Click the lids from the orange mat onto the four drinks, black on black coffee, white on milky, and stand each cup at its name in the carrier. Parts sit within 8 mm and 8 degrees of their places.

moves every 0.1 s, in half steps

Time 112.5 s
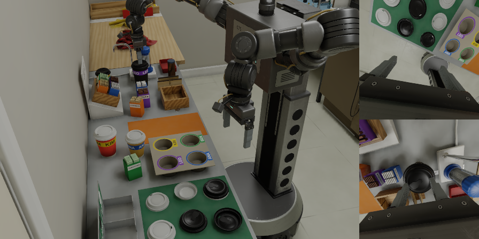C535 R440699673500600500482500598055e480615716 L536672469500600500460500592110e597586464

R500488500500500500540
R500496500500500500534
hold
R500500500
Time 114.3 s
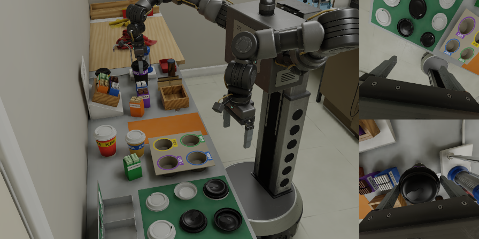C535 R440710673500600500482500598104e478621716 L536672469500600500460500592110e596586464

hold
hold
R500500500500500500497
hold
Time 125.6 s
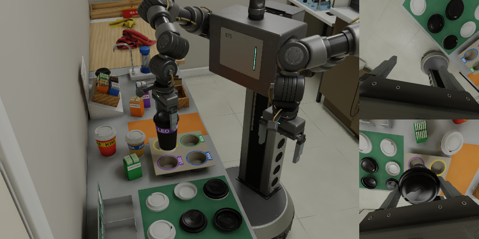C535 R480684507500600500450500586091e472598569 L565672449500600500435500576110e624586462

R514524480
R505524491
R501524498
R499520502
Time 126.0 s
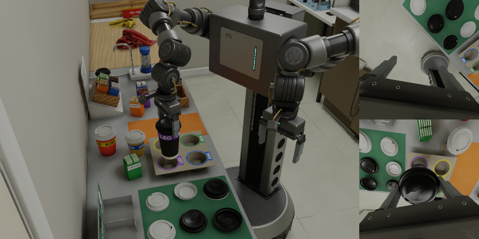C535 R481690505500600500450500586091e474602565 L565672449500600500435500576110e624586461

R501514503
R502508501
R502504501
hold
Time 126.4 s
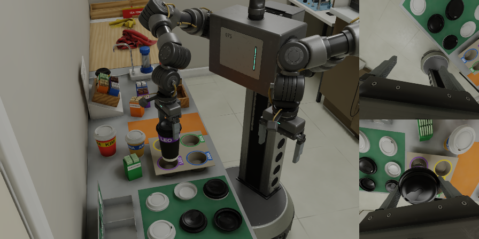C535 R482692505500600500450500586091e473604565 L565672449500600500435500576110e624586461

hold
hold
hold
hold
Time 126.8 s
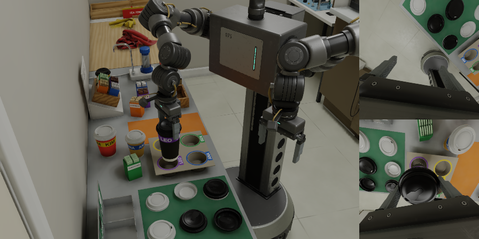C535 R482692505500600500450500586091e473604565 L565672449500600500435500576110e624586461

R499496502
hold
hold
hold
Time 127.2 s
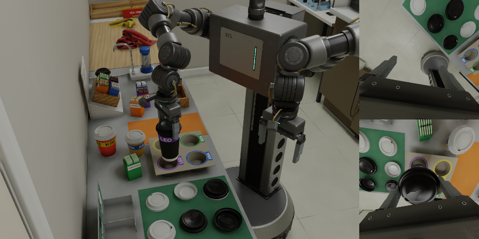C535 R481692505500600500450500586091e473604565 L565672449500600500435500576110e624586461

R496508499
R491520496
R487536495
R489548496
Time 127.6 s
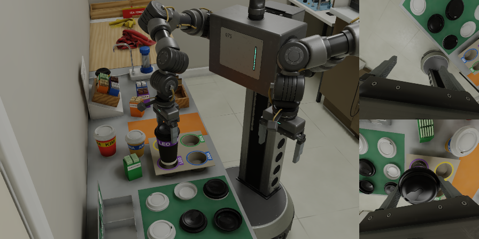C535 R480697504500600500450500586091e472607564 L565672449500600500435500576110e624586461

R493552497
R498546499
R502536501
R501528503
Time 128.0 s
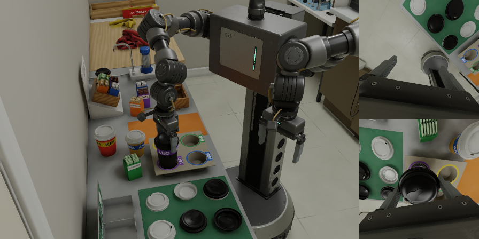C535 R479706504500600500450500586091e471614562 L565672449500600500435500576110e624586461

R499518502
R499512502
R500506500
R502504501500498500513
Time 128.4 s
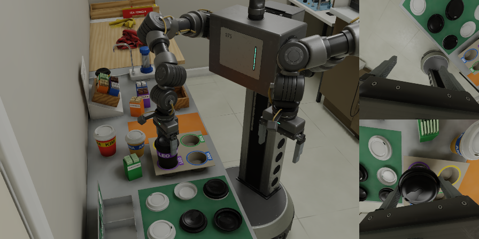C535 R479709504500600500450500586091e471616562 L565672449500600500435500576110e624586461

hold
R502500501500500500500
hold
hold
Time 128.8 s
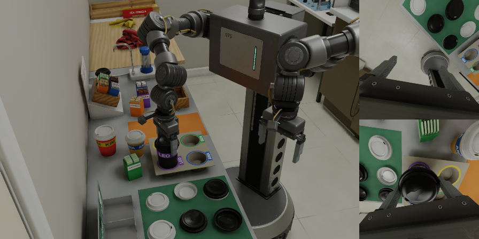C535 R479709504500600500449500586099e471616562 L565672449500600500435500576110e624586461

hold
hold
hold
R497484501
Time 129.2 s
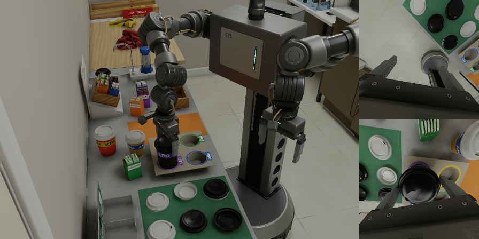C535 R479709504500600500449500586104e471616562 L565672449500600500435500576110e624586461

R497464501e506468507
R497438501
R495426507500498500490
R468434526500490500500
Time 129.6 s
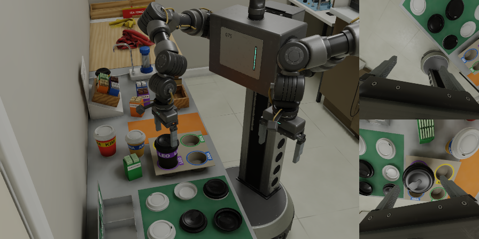C535 R478697505500600500448500586097e472608564 L565672449500600500435500576110e624586461

R437454551500480500500
R414478567501474498500 L497500501
R406494575501474498500
R406506575500474500500
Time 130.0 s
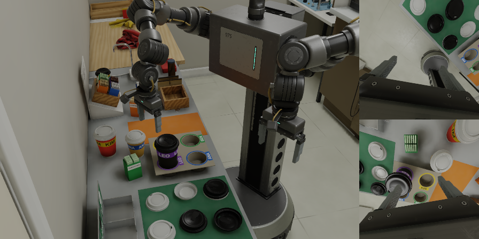C535 R464692516500600500436500577094e462602576 L564672449500600500435500576110e624586461

R410514572500472500500
R425530559500476500500
R443544547502482501500
R465548529502490501500
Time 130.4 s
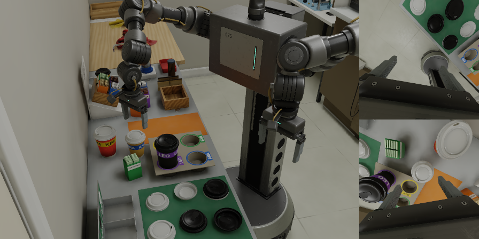C535 R448698529500600500424500565094e452603587 L565672449500600500435500576110e624586461

R479544515
R493534506500498500500
R497524501e489524502
R500518500
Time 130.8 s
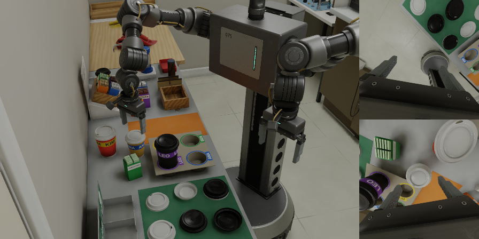C535 R446706531500600500423500563094e449609587 L565672449500600500435500576110e624586461

R500514500
hold
R500504500
hold
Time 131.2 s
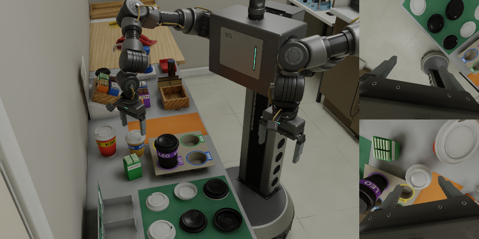C535 R446707531500600500423500564094e448610587 L565672449500600500435500576110e624586461

hold
hold
R502516501
R503534499
R503554499
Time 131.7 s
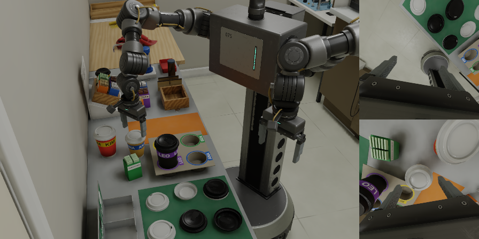C535 R446710531500600500423500564094e448613586 L565672449500600500435500576110e624586461

R500562500
R499552502
R498532499
R500514500
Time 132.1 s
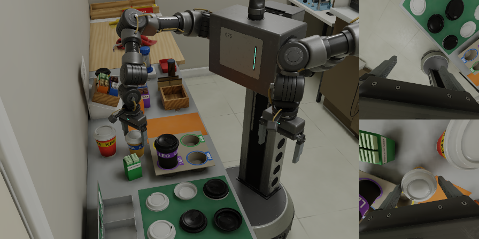C535 R446721531500600501423500564094e447620585 L564672449500600500435500576110e624586461

hold
hold
R500500500500500500497
hold
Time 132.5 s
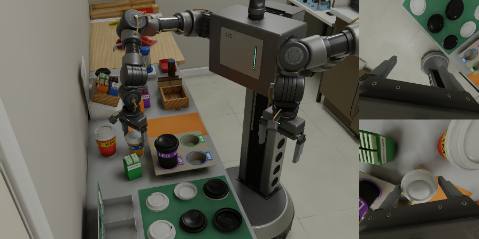C535 R446721531500600500423500564094e447620584 L565672449500600500435500576110e624586461

hold
R500498500500500500497
R500498500500500500497
hold
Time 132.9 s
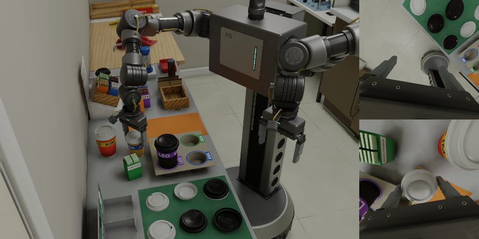C535 R446721531500600500423500564088e447620584 L565672449500600500435500576110e624586461

R500500500500500500497
hold
R500500500500500500497
hold
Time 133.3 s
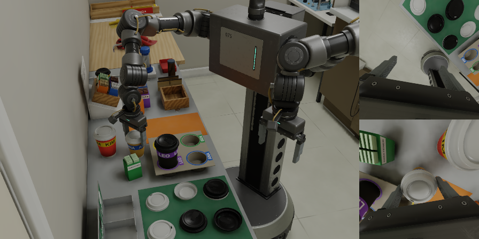C535 R446721531500600501423500564083e447620584 L565672449500600500435500576110e624586461

R502500501500500500497
hold
R500500500500500500497
R500498500
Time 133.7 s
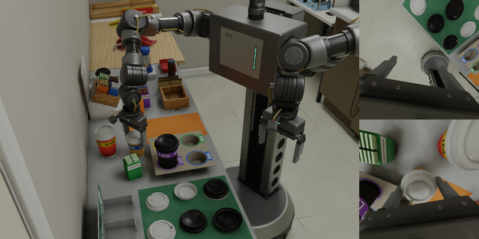C535 R446721531500600501423500564083e447620584 L565672449500600500435500576110e624586461

R500494500
R500486500
R499480502
R499476502
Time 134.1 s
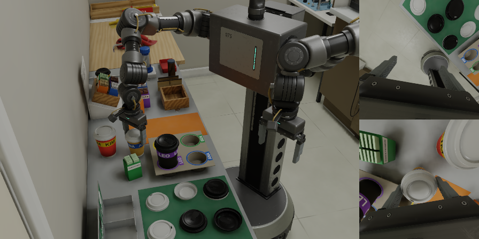C535 R446719531500600501423500564083e447619585 L565672449500600500435500576110e624586461

R500476500
R500484500
hold
hold
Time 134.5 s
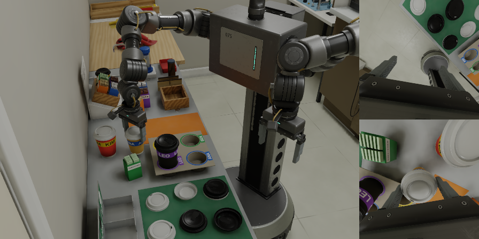C535 R446716531500600501423500564083e447617585 L565672449500600500435500576110e624586461

hold
R502490501
R504478500
R508462497
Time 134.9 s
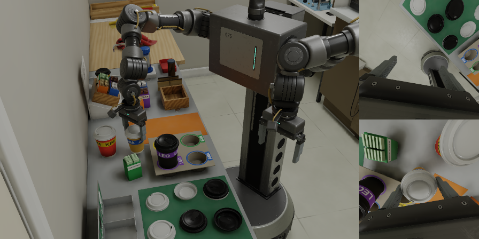C535 R446714531500600501423500564083e448616586 L564672449500600500435500576110e624586461

R512450496
R524436494
R536424490
R548416487
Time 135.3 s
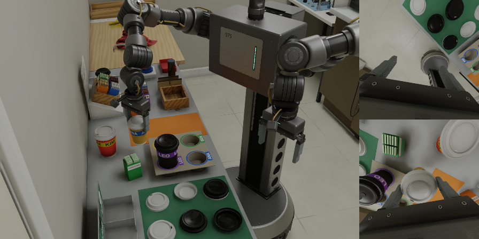C535 R452700529500600500423500564083e450608586 L564672449500600500435500576110e624586461

R560412483e534438496
R566410481e542436493
R570412480500500500500
R578428477
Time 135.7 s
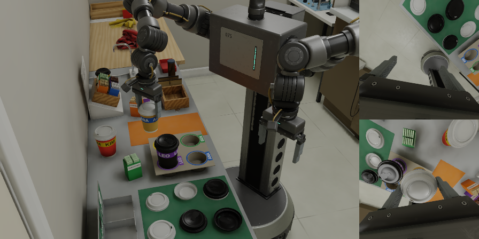C535 R465683525500600500423500564083e458596585 L565672449500600500435500576110e624586461

R589446475
R599470472
R604488470
R607502469
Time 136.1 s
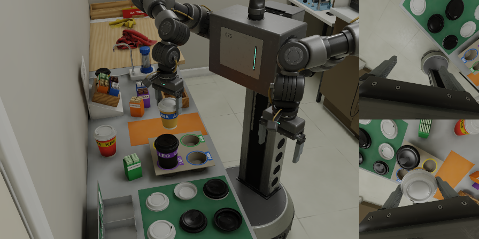C535 R485677519500600500423500564083e467591578 L565672449500600500435500576110e624586461

R605512468
R592538474
R574566480
R553582484e519548456
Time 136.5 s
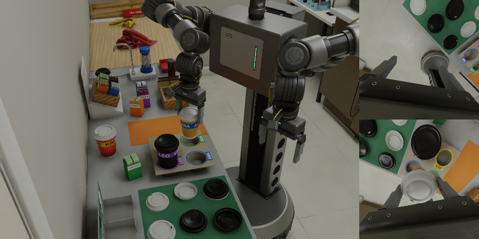C535 R501685514500600500423500564083e475596568 L565672449500600500435500576110e624586461

R539582489
R529570492
R524556494
R517536496
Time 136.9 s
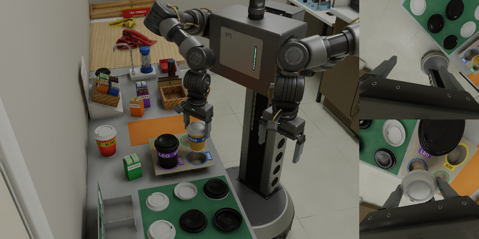C535 R508700512500600501423500564083e478606561 L565672449500600500435500576110e624586461

R511524498
R504512500
hold
hold
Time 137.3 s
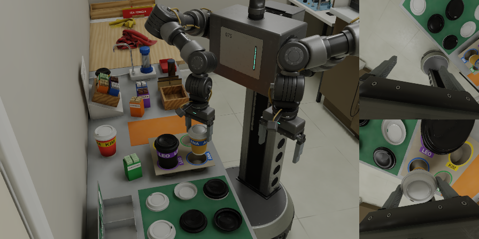C535 R509703512500600500423500564083e478608559 L565672449500600500435500576110e624586461

hold
hold
hold
hold
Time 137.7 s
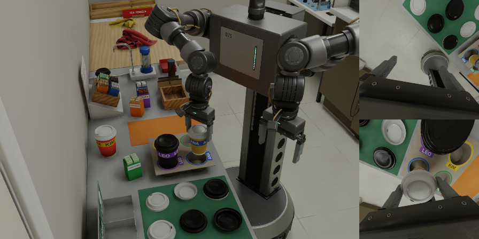C535 R509703512500600500423500564083e478608559 L565672449500600500435500576110e624586461

R495508496
R493522491
R492540488
R493550491
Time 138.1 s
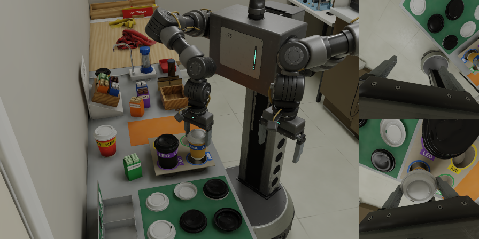C535 R508708510500600500423500564083e479612558 L565672449500600500435500576110e624586461

R496552494
R499546497
R500538500
R499528502
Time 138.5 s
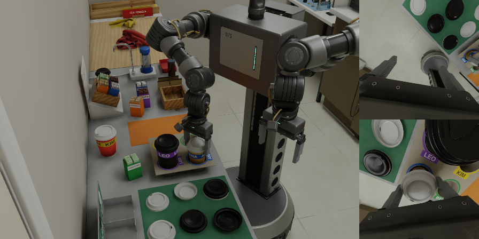C535 R507718509500600501423500564083e479619556 L565672449500600500435500576110e624586461

R499520502
R500514500
R500508500
R500504500500500500511
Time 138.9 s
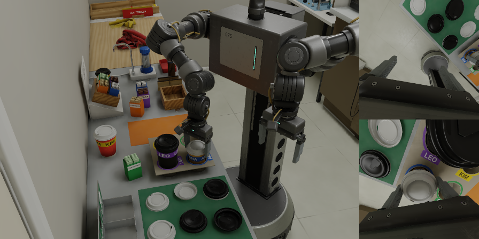C535 R507720509500600500423500564083e478621555 L565672449500600500435500576110e624586461

hold
hold
hold
hold
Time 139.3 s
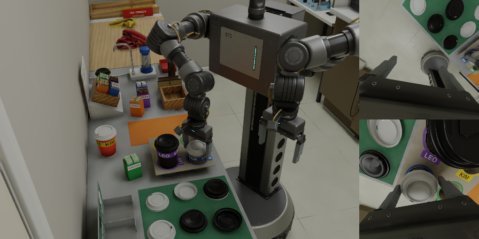C535 R507721509500600500423500564094e478622555 L565672449500600500435500576110e624586461

hold
R501480503
R499456502
R493428502500498500500
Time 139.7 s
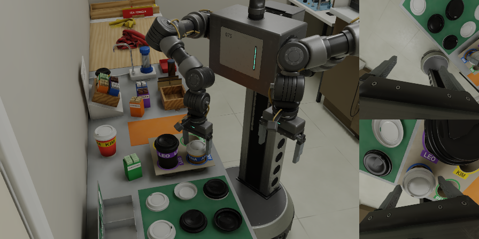C535 R507715509500600500423500564094e478619556 L565672449500600500435500576110e624586461

R481410505500496500510e494430528
R450402513500490500500e479420543
R420410523500482500500
R390440530500476500500
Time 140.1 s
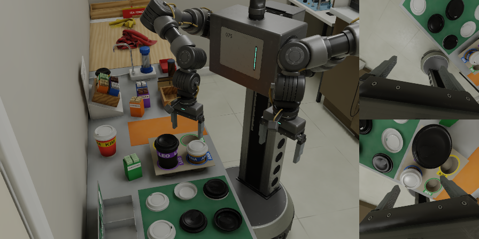C535 R496697512500600500417500556104e474604564 L565672449500600500435500576110e624586461

R370472535500472500500
R361494536500472500500
R362498534500472500500
R364502535502470501500
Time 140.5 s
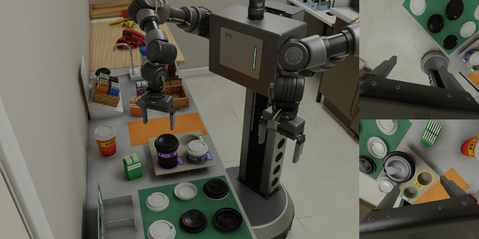C535 R468695520500600500408500539104e462601576 L564672449500600500435500576110e624586461

R364504535502470501500
R364512535500470500500
R364518535500470500500e456532535
R366520536500470500500e452552529
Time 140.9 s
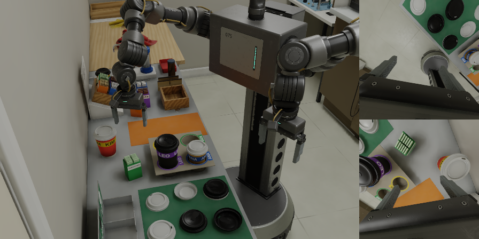C535 R441697527501600500402500519104e454604584 L565672449500600500435500576110e624586461

R368522535499472502500e458560520
R383522530499474502500e472550511
R406522526499478502500e485540501
R436518516499484502500e491534495
